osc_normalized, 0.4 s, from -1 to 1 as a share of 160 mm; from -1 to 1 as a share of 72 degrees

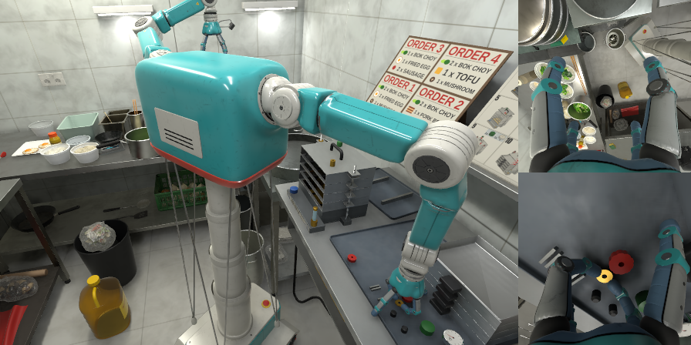R 83 -609 8, 0 1 -100, -49 -87 -1, 17, tips 0 -15 111, 88 0 115, 0 15 111, -84 0 118. L 396 416 536, 0 0 -100, 0 -100 0, 126, tips 0 73 123, 73 0 123, 0 -73 123, -73 0 123. Base. Camera -541 -649 746, 65 56 -52, 65 -76 -2

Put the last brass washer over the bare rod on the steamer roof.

[0.003, -0.001, 0.078, 0.000, 0.000, 0.000, 0.97, 0.000, 0.000, 0.000, -0.009, 0.000, 0.006, 0.000, 0.000, 0.000, -0.009, 0.000, -0.007, 0.000, 0.000, 0.000, 0.000, 0.000, 0.000, -1.00, 0.000, 0.000, 0.000, 0.000, 0.000, 0.000, 0.000, 0.000, 0.000, 0.000, 0.000, 0.000, 0.000, 0.000, 0.000]
